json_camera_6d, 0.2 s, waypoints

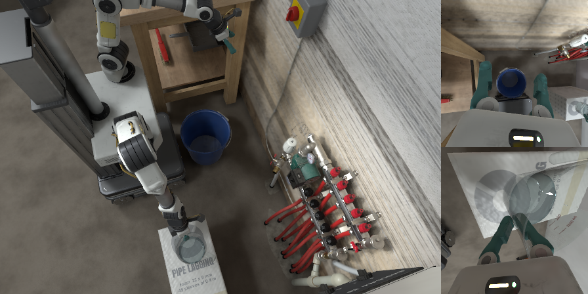R -142 355 1181, 13 68 72, 47 60 -65, 4. L 46 -416 1175, 53 34 78, 5 90 -43, 72. Camera 1705, 4 -43 -90
{"right": {"position": [-0.142, 0.355, 1.181], "rotation": [0.871, -0.426, 0.243, 0.473, 0.598, -0.647], "gripper": 0.004}, "left": {"position": [0.046, -0.416, 1.175], "rotation": [0.846, -0.268, -0.460, 0.054, 0.903, -0.427], "gripper": 0.072}}

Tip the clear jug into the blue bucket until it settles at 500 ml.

{"right": {"position": [-0.110, 0.327, 1.193], "rotation": [0.800, -0.529, 0.283, 0.573, 0.533, -0.623], "gripper": 0.000}, "left": {"position": [0.046, -0.417, 1.175], "rotation": [0.846, -0.269, -0.460, 0.054, 0.902, -0.429], "gripper": 0.072}}
